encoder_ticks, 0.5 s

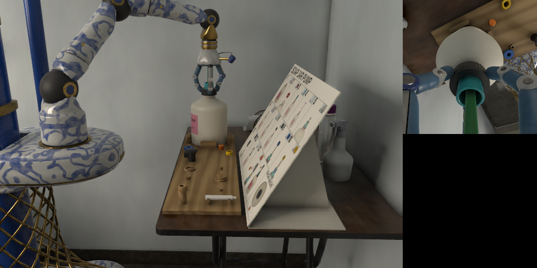R joints -58 40 -42 74 27 76 160, 510 294 222, 0 0 -100, -81 -59 0, 53, tips 0 -34 145, 28 18 146, -33 16 146. Torso joints 468. Base. Camera 545 -1135 476, -5 96 -29, 100 4 -1
1389,2503,1566,2886,2350,2915,3872,53,0,-34,145,28,18,146,-33,16,146,468,0,0,2048

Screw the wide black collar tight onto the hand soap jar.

1446,2472,1672,2890,2277,2892,3435,61,0,-39,145,32,20,146,-35,18,146,468,0,0,2048
